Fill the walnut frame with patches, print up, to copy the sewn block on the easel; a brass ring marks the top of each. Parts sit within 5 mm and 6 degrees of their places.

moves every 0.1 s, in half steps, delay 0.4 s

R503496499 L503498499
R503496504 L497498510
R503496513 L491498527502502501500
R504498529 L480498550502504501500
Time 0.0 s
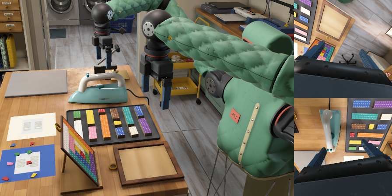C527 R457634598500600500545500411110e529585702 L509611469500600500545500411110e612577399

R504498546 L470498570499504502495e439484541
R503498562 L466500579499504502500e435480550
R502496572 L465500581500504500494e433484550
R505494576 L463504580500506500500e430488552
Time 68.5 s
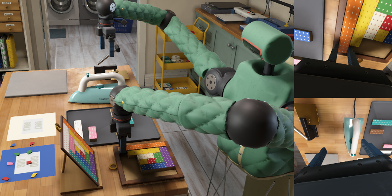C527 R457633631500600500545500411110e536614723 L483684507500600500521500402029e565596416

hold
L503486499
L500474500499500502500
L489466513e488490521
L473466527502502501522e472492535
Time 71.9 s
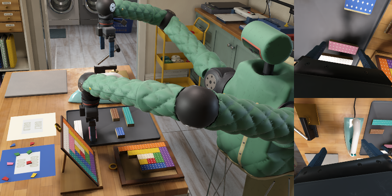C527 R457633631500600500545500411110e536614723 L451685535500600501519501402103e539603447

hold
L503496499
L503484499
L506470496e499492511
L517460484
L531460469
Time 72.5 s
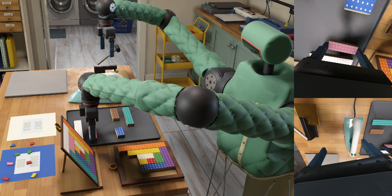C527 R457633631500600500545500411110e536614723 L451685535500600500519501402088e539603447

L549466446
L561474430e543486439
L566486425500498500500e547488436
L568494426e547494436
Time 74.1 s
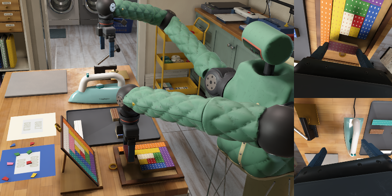C527 R458633631500600500545500411110e536614723 L490676490499600501521501402088e580594404

hold
hold
hold
L501504498499500497500
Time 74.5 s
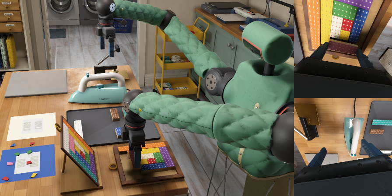C527 R457634631500600500545500411110e536614723 L494678485499600500521501402088e585596400

L498510499
L501512503
L506510505
L507508504
L505506503
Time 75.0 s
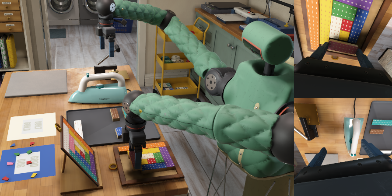C527 R458633631500600500545500411110e536614723 L495679485500600500522500402088e585596400

L504504500
L503502499500500500510
L503500499500500500507
L503498499
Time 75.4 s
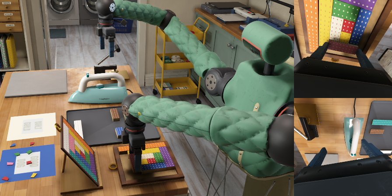C527 R457633631500600500545500411110e536614723 L495682486500600500522500402088e583597400

hold
hold
hold
hold
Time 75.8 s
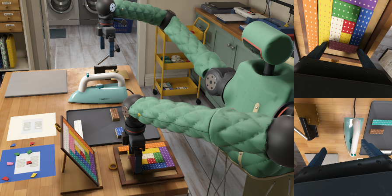C527 R457633631500600500545500411110e536614723 L495683486501600500522500402098e583598400

hold
L503486499
L499474502501504503500e496492507
L490470511501516503500
L478474522500528500493
L462484537500534500500
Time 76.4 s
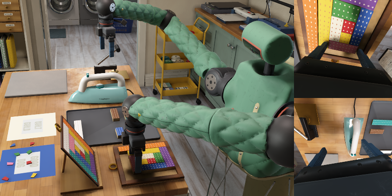C527 R457634631500600500545500411110e536614723 L495682486501600500522500402095e583597400

L449494549500538500487e432516542
L446500551500538500500e430516546
L445496553500538500493e429520550
L445496553499538502500e429524550
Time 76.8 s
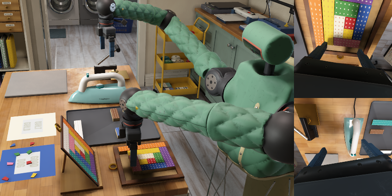C527 R458633631500600500545500411110e536614723 L491677490500600500507500400095e581596402

L445496553501538503493e432524551
L446496551502538501500e437524551
L445498553500540500494e434528557
L445496553499540502500e435528559
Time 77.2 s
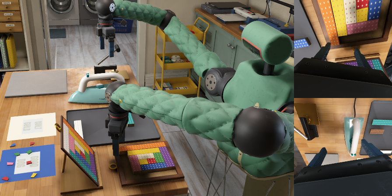C527 R457634631500600500545500411110e536614723 L478677501501600500479500402075e568599411

L445498553499538502493e440530559
L445496553501538503500e441530560
L446498551501538503494e442532563
L446496551499538502500e445530567
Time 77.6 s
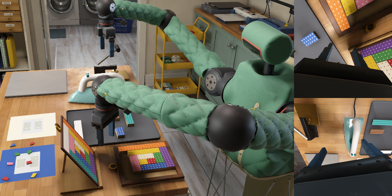C527 R457633631500600500545500411110e536614723 L466677513501600500451500413062e555603422

L448498552500538500493e445532571
L447498554502538501500e449532573
L447500549501538503500
L455502542499538502500
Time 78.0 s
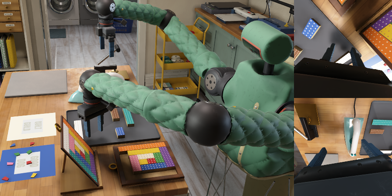C527 R457633631500600500545500411110e536614723 L453677524500600500428500430049e544607433

L466504532499536502500
L478508522501534503500
L488508512501528503500e482520527
L496508504500518500500e486514524
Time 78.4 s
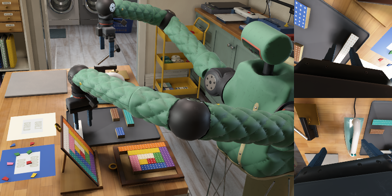C527 R457634631500600500545500411110e536614723 L441677535500600500411500454042e535613447

L499502502500508500500e489514517
L502502501e489518513
hold
hold
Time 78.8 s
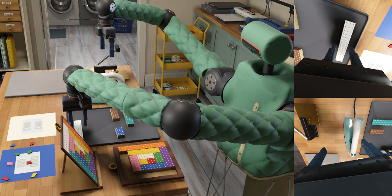C527 R457633631500600500545500411110e536614723 L436680540500600500403500477042e530617454

hold
L503508499499500502500
L504520497
L504520497
L501510498
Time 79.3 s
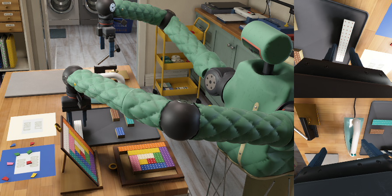C527 R457633631500600500545500411110e536614723 L436681540500600500403500478042e530618454

L503504499
hold
hold
L503496499498500499478
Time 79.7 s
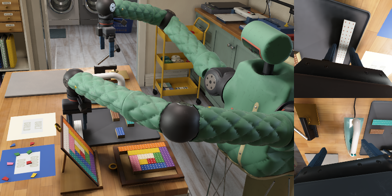C527 R457634631500600500545500411110e536614723 L436684540499600500403499478042e529619453

hold
hold
hold
hold
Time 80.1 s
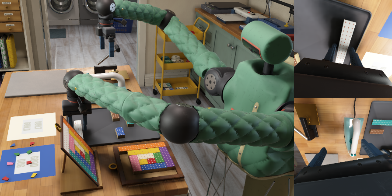C527 R457633631500600500545500411110e536614723 L436685540499600500403499478042e529620453

hold
L503494499
L503484499
L505470498
L522462491e506488496
L545460482e515480478
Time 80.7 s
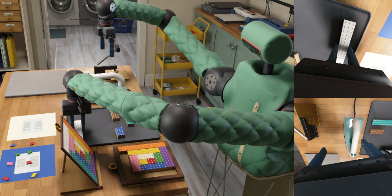C527 R457633631500600500545500411110e536614723 L436685540500600499403500478029e529620454

L569464469e527480453
L585474459e538482436
L587484449e540488433
L586492444e543494430
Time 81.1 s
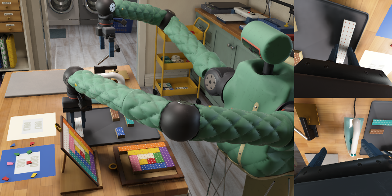C527 R457634631500600500545500411110e536614723 L437681539500600499403500478029e530617453

L584498439e544500428
L579498434e549502428
L574494427e551504429
L568496422e554506431
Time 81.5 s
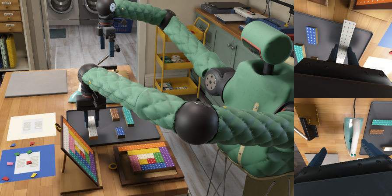C527 R458633631500600500545500411110e536614723 L453675531499600499403499478029e540611438

L560496418e555508433
L555498416e556512436
L549500410e558514437
L542500411500502500500e555516442
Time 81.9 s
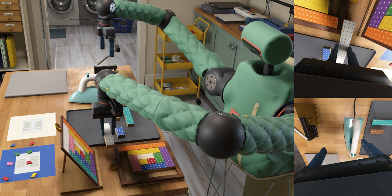C527 R457634631500600500545500411110e536614723 L470675517499600499403499478029e552610421

L532502422e548516452
L525504436e535516466
L517506457e522514478
L510506476
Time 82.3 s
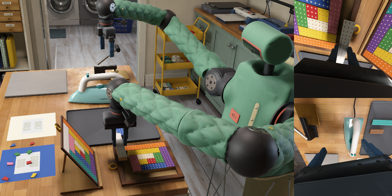C527 R458633631500600500545500411110e536614723 L482675499500600499403499478029e567611406

L504504487
L504502493
hold
hold
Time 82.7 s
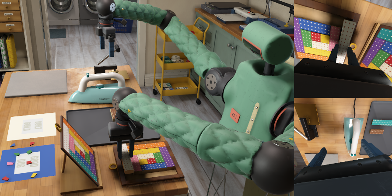C527 R458633631500600500545500411110e536614723 L487677485499600500402499479029e577613397

hold
L502506501
L501514503503500499500
L502516505
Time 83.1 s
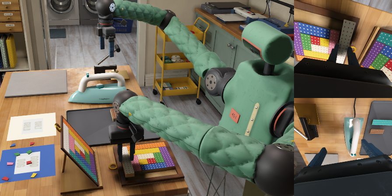C527 R457633631500600500545500411110e536614723 L487678484500600499402500479029e578614396

L506510505
L506508505
L505506503
L504504500
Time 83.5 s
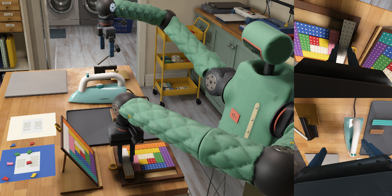C527 R457634631500600500545500411110e536614723 L487681484500600501402500479029e577616395

L503502499500500500510
L503498499500500500507
hold
hold
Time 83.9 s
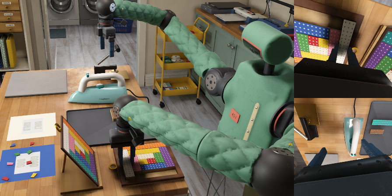C527 R457633631500600500545500411110e536614723 L488682485500600501402500479029e577616395

L503498499
hold
hold
hold
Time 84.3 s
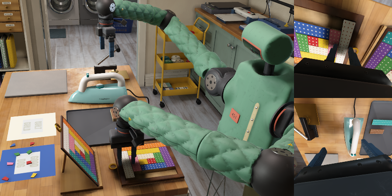C527 R457633631500600500545500411110e536614723 L487683485500600500402500479036e576617395

L503486499
L503474504e493488510
L503470521
L501474547
L500484578
L499492598499502502503e436486558
L500498609e431484568
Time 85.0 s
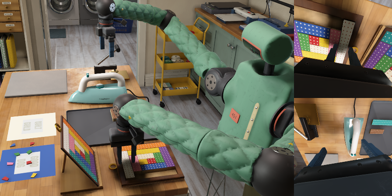C527 R457633631500600500545500411110e536614723 L487680485500600501402500479036e577615396

L502496610500500500500e432486571
L501498606e433494572
L502496610e433494576
L502498610e433496581
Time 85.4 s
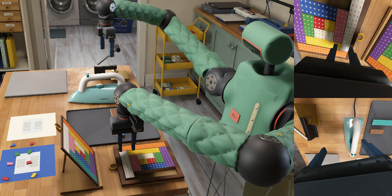C527 R457634631500600500545500411110e536614723 L487677504500600500402500479038e565610408

L501496607500502500503e437496583
L500496609e440498586
L501498607e443500588
L502498608e447502590
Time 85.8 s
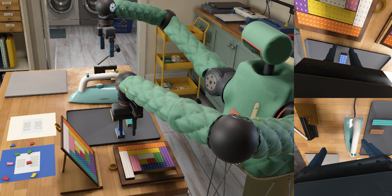C527 R457633631500600500545500411110e536614723 L486677524500600500402500479039e555608419

L501500607e449506591
L501504592e456510581
L500506572e465508565
L502508546502500501500e475512546
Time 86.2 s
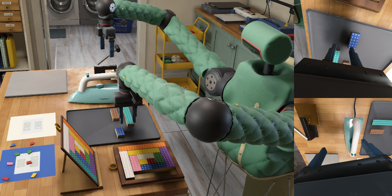C527 R457634631500600500545500411110e536614723 L486677548500600499402500480042e543605437

L503508526e483514530
L503508513
L502504505
hold
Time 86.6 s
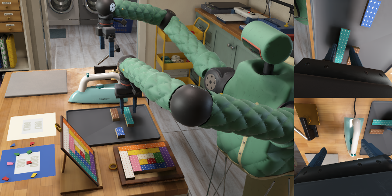C527 R457634631500600500545500411110e536613723 L485679569500600499402500480042e535605455

hold
hold
hold
L501508498
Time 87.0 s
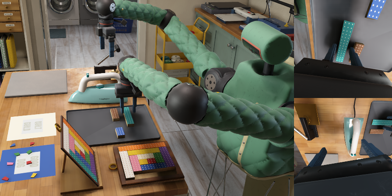C527 R457633631500600500545500411110e536613723 L485681572500600500402500480042e534606456

L501518498
L501518498
L503510499
L504504500
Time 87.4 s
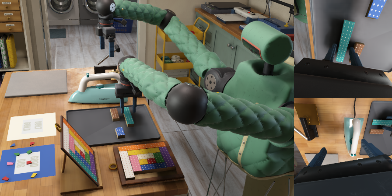C527 R457633631500600500545500411110e536613723 L485681572500600500402500480042e534606456

hold
L503498499
L503498499500500500478
hold
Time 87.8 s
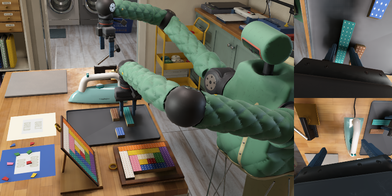C527 R457634631500600500545500411110e536613723 L485685572500600500402500480042e533608456

hold
hold
L503494499
L503482499
L504470496501502503500
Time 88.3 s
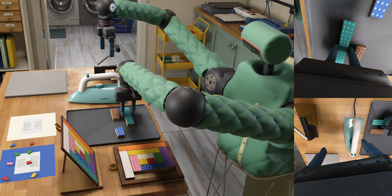C527 R457633631500600500545500411110e536613723 L485685572500600500402500480029e533608456

L508462479501514503500e509490487
L515462456500528500500
L521466430500536500500
L526474410500538500500e531514424
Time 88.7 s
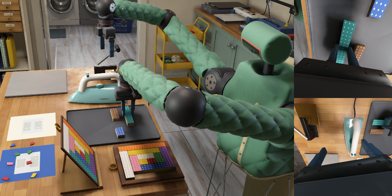C527 R457634631500600500545500411110e536613723 L485683572500600500402500480029e533608456

L530484403498538499500e535516419
L533494401498538499500e538524418
L531498406498538499500e539528421
L530498403500540500500e543530421
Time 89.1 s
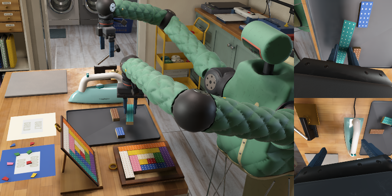C527 R458633631500600500545500411110e536613723 L488676561499600501400499501029e537606447

L531496401500540500500e548530421
L531498401498538499500e549532424
L533498402498538499500e553528428
L531498406498538499500e556528432
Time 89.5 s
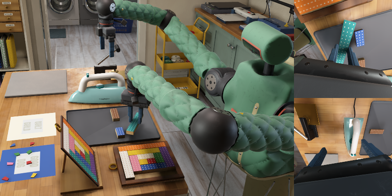C527 R457633631500600500545500411110e536614723 L494675540499600500405499530029e547610428

L531496401500538500500e560534432
L530496403500538500500e563532435
L530498403500538500500e566530439
L529498405500538500500e566532443
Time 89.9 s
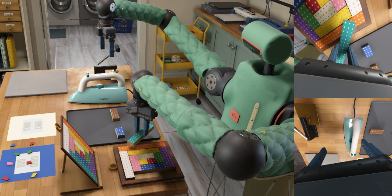C527 R457634631500600500545500411110e536614723 L502675516499600500419500559029e564616406

L532498404498538499500e569532445
L532500404498538499500e569532450
L526502419500538500500e561530459
L521504435500538500500e545526471
